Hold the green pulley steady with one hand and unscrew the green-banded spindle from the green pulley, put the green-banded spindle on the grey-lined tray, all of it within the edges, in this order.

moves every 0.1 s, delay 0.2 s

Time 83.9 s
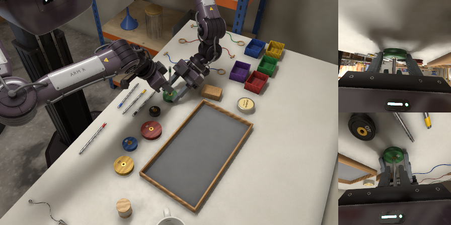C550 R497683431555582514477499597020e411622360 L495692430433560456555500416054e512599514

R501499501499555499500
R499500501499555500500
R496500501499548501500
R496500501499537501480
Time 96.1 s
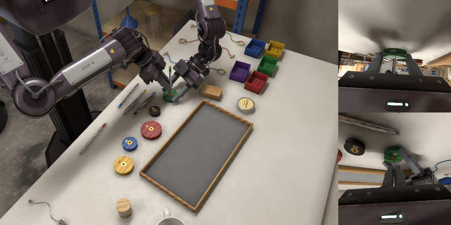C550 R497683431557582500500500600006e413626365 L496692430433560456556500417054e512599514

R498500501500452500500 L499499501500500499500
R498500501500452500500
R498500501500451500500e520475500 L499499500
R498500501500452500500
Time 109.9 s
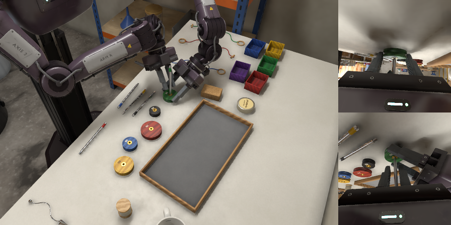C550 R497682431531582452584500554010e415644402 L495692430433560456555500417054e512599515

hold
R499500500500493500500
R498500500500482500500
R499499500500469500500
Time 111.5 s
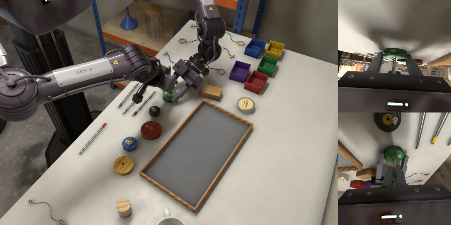C550 R497682431524582552410499543007e418608357 L495692430433560456556500417054e512599515

R497501501500454499500
R498501501499459499500
R498501501499467500500e538475562
R498500500499478499513
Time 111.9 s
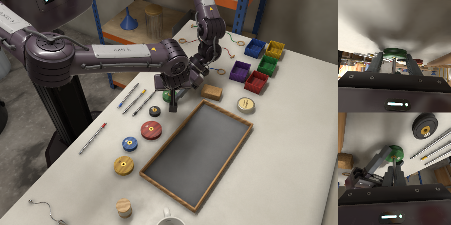C550 R497682431485581556403500475007e438596376 L495692430433560456555500417054e512599515

R499499500499489499500
R498499499499496499500
hold
hold
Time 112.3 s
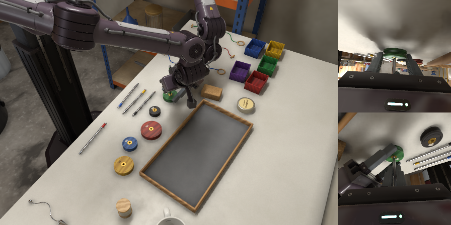C550 R497682431474581552411500455009e444591388 L496692430434560456556500417054e512599515

R498499502500500500500
hold
hold
R497500499
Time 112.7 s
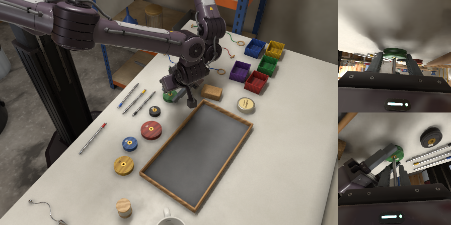C550 R497682431474582551411500455020e444591389 L496692430434560456555500417054e512599515

hold
hold
hold
R497501501500513500500
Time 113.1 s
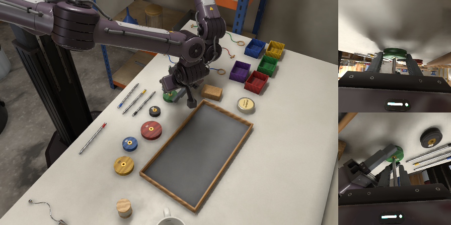C550 R497682431474582551411500455020e444591389 L495692430433560456555500417054e512599515

R497501501500527500500
R497499498500536500500
R498498499500543500500
R499498500500548500500
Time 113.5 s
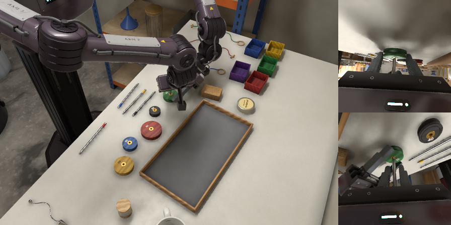C550 R497683431493582557401499488020e433599370 L496692430433560456555500417054e512599515

R500498501500553500500
R500499501500555499500e461528484
R500499500500555499500
R500499500500555500500
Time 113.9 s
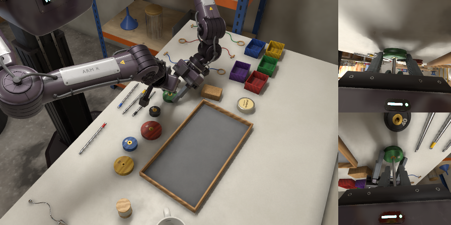C550 R497683431531582548416500554020e417611358 L495692430434560456555500417054e512599515

R499500499500555500500
R499500500500555500500
R499500501499556500500
R501499501499555500500
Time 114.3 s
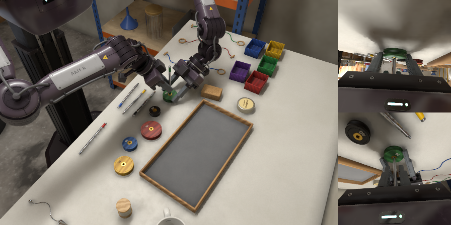C550 R497682431556582509486499599020e410623360 L495692430433560456555500417054e512599515

R500499501499555500500
R497501500499549500500
R496500501499538500480
R497499501499523500500
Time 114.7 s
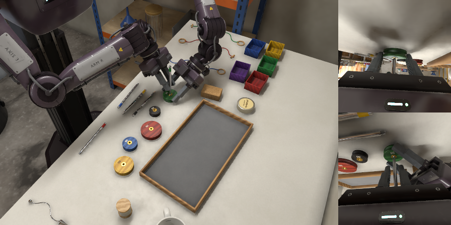C550 R497682431541582460571499571020e412644396 L495692430433560456555500417054e512599515

R498500501499509500500
R499500500
hold
hold
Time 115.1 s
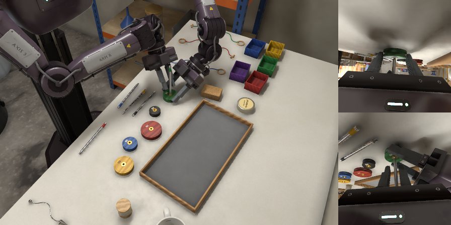C550 R497683431531582451584500554013e414643402 L495692430433560456555500417054e512599515

hold
R499499500500492501500
R499499500500482501500
R499499499500470500500
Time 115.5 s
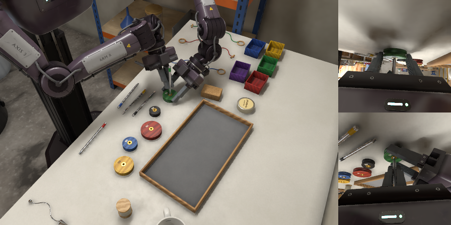C550 R497682431532582452583500556006e415643401 L495692430433560456555500417054e512599515

R499498499500459500500
R499498500500454500500
R499499500500453500500
R499499500500452500500
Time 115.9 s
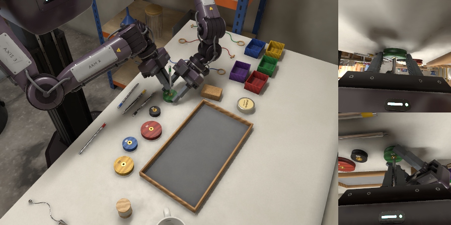C550 R497682431554582480536499593007e411638380 L495692430434560455556500417054e512599515

R498499500500452500500
R498499501499452500500
R499499501499452500500
R499499501500452500500e509475490
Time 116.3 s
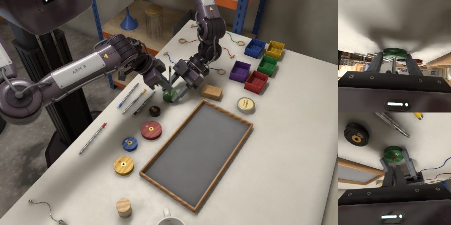C550 R497682431555582516473499596007e411622361 L495692430433560456556500417054e512599515

R499499501500452500500
R499499501500452500500
R498499501500452499500
R498500501500453499500
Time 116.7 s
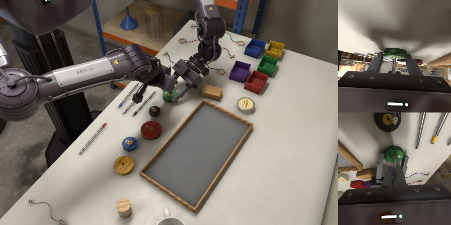C550 R497682431524582552410499543007e418609358 L495692430433560456556500417054e512599515

R497500502500454500500e551467548
R497500501500459500500
R497500501500467499500
R498499501499478499513
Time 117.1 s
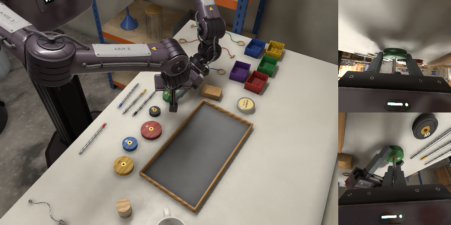C550 R497682431485581556403499475007e438595377 L495692430433560456555500417054e512599515

R498499500499489499500
R497499500500496499500
hold
R497499500
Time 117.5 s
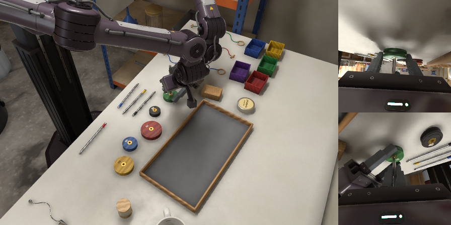C550 R497682431474582551411500455007e444592389 L496692430434560456555500417054e512599515

hold
hold
hold
hold
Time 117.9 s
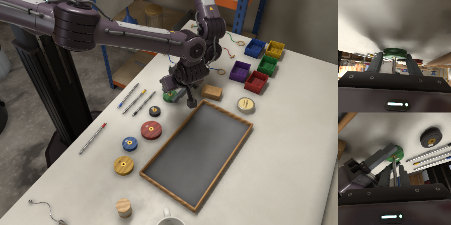C550 R497682431474582551411500455020e444592389 L496692430433560456555500417054e512599515

R496501500500513500500
R496501501500527500500
R497500499500536500500e462525442
R499498499500543500500
R500498500500549500500
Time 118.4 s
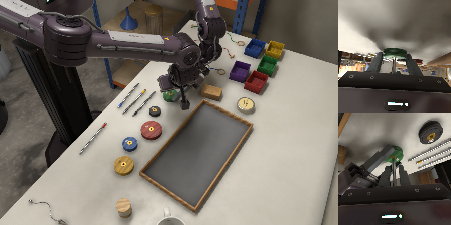C550 R497683432489582556402500481020e433599370 L496692430433560456555500417054e512599515

R500498500500553500500
R499498501500554499500e461528484
R499499500500555499500
R500500500500555500500
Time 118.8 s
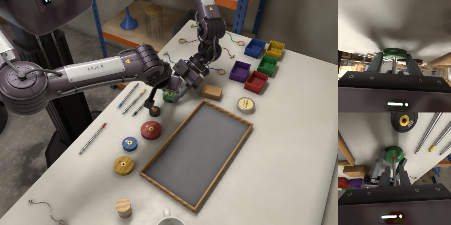C550 R497682431531582548416500554020e413613356 L495692430434560456555500417054e512599515

R500500500500556500500
R499500500500556500500e512533536
R499500500499555500500
R501499501499555500500
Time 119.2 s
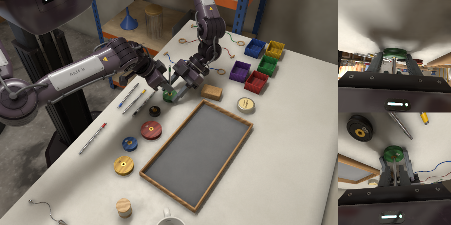C550 R497682431556582508486499599020e411627365 L495692430433560456555500417054e512599515

R500499501499555500500
R496500501499548500500
R496500501499538501480
R498500500499523500500
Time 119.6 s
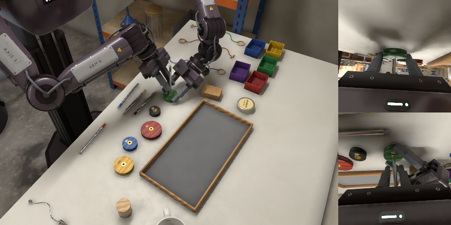C550 R498682431547582468557499582020e412643391 L496692430433560456555500417054e512599515

R498500501499509500500
hold
hold
hold
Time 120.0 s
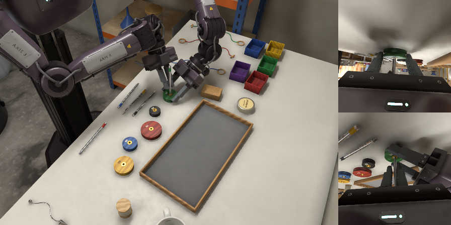C550 R497682431531582452584500554007e414644403 L495692430433560456555500417054e512599515

hold
R499499500500492500500
R499499500500481500500
R499499500500469500500
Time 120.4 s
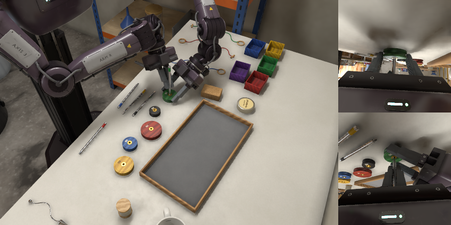C550 R497682431534582454582499558006e414644401 L495692430433560456555500417054e512599515

R499499500499459500500
R500499500499454500500
R499499500499452501500e504456431
R498499500499451501500
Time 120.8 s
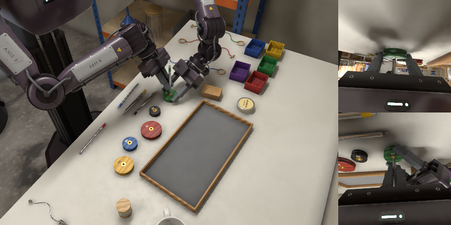C550 R497682431554582480536499593007e412637380 L496692430434560455556500417054e512599515

R498499501500451500500
R498499501500452500500
R498499501499452500500
R499499501499452500500
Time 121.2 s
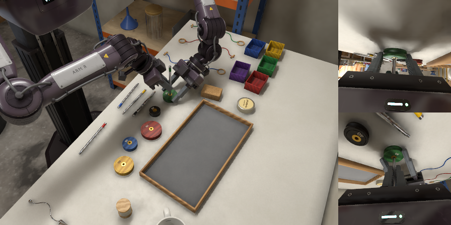C550 R497682431553582521464499593007e410620358 L495692430433560456556500417054e512599515

R499499501500452500500e519475499
R498499501500452500500
R498499500500452500500
R497500501500453499500
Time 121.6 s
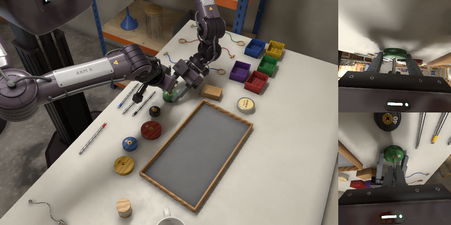C550 R497682431524582552410499543007e418609358 L495692430433560456556500417054e512599515

R497500501500454499500
R497500501500459500500
R497500501499467500500
R498499500499478499513
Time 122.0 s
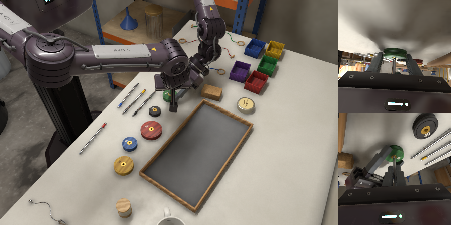C550 R497682431485581556403500475006e438596377 L495692430433560456555500417054e512599515

R498499500499489499500
R497499499499496500500
R497499499
R497499500500500500500
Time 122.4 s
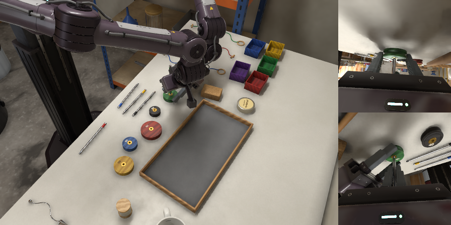C550 R497682431474582552411500455008e444593389 L496692430434560456556500417054e512599515

hold
hold
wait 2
R496501501500513500500e489506472
R496501501500527500500
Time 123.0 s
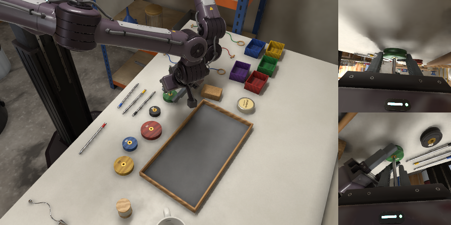C550 R497682431474582551411500455019e444593390 L495692430433560456555500417054e512599515

R497499498500537500500
R499498498500543500500
R500498500500548499500
R500498501500552499500e452531470
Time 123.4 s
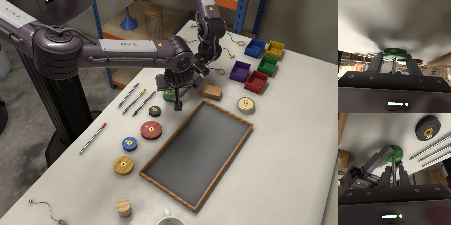C550 R497683431498582557400499497019e428604365 L495692430433560456555500417054e512599515

R500499501500555500500
R500499500500556500500
R499500499500556500500
R499500499500555500500e501526520
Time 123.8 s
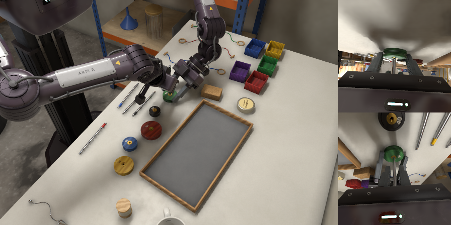C550 R497682431536582545422500563019e413614357 L495692430433560456555500417054e512599515

R499500500500555500500
R500500501499555500500
R501499501499555499500
R499499501499555500500
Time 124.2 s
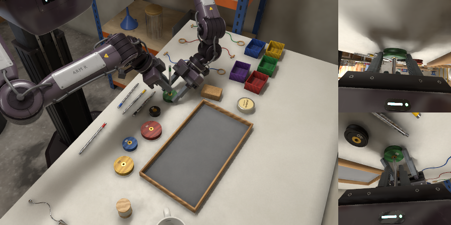C550 R497682431557582497507499600019e412633372 L495692430433560456555500417054e512599515

R496500501499549501500
R496500501499538501480
R498500500499524500500
hold
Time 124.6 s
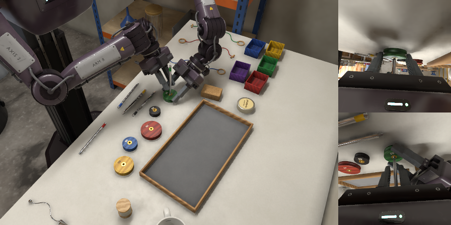C550 R497682431538582458575499566019e413644400 L495692430434560456555500417054e512599515

hold
hold
hold
hold
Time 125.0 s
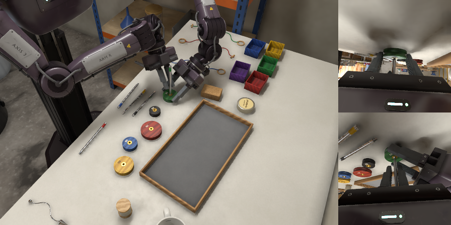C550 R497682431531582452584500554007e414644402 L495692430433560456555500417054e512599515

R499499500500493500500
R499499500500482500500
R499499500500470500500
R499499500500459500500
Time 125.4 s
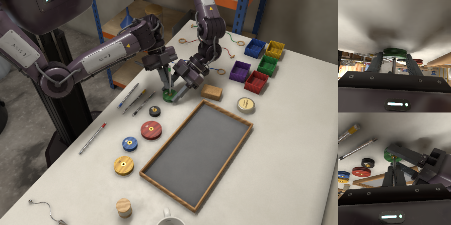C550 R497682431536582455579499561007e413644398 L495692430433560456555500417054e512599515

R499499500500454500500
R499499500499453500500
R499499500499453501500
R499499500500452501500
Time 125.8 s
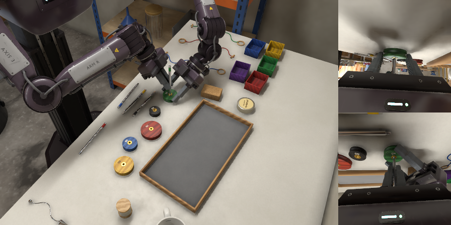C550 R497682431556582485527499596006e412632372 L495692430434560455556500417054e512599515

R498499501500452500500
R498499501500452499500
R499499501500452500500
R499499501500452500500
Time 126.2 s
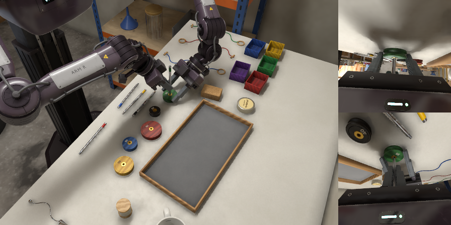C550 R497682431553582521463500593006e410620358 L495692430433560456556500417054e512599515

R499499501500453500500e531474509
R499499501500453500500
R498500501500453500500
R497500501500454500500
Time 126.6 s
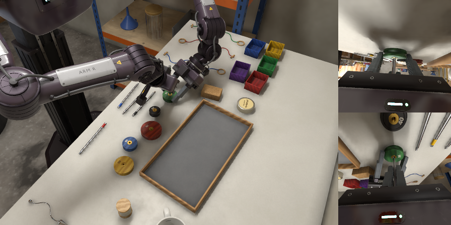C550 R497682431520582554406500535006e422606360 L495692430433560456556500417054e512599515

R497500501500459500500
R497500501499467500500
R498499501499478500513
R498499500499489499500
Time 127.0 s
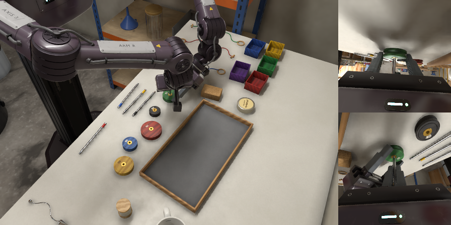C550 R497682431482581556405500470006e441594383 L495692430433560456555500417054e512599515

R497499500500495499500
hold
R497499500
hold
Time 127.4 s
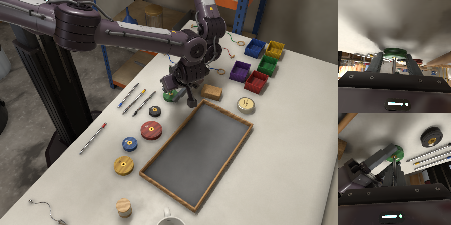C550 R497682431474581552411500454016e444593390 L496692430434560456556500417054e512599515

hold
hold
hold
R496501500500513500500e489508472
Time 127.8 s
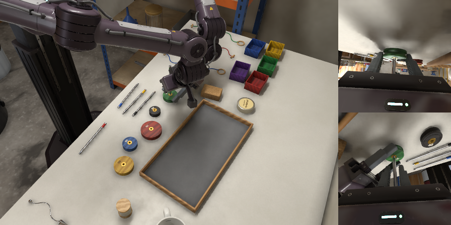C550 R497682431474582552411500455019e444593390 L496692430433560456555500417054e512599515

R496501501500527500500e473517444
R497499499500537500500
R499498499500544500500
R500498499500548500500
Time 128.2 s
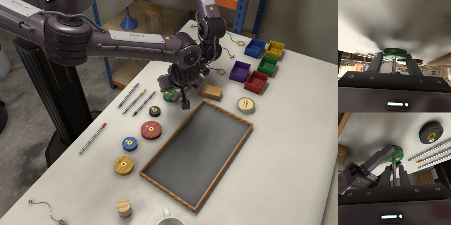C550 R497683432484582555404500473019e438596377 L496692430433560456556500417054e512599515

R500498500500552500500
R500499501500555500500e461528484
R499499500500556500500
R499499500500555500500
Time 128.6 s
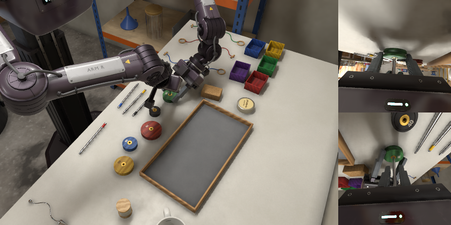C550 R497682431530582548416499554019e413614357 L495692430434560456555500417054e512599515

R499500499500555500500
R500500500499555500500
R500500500499555500500
R500499501499555499500
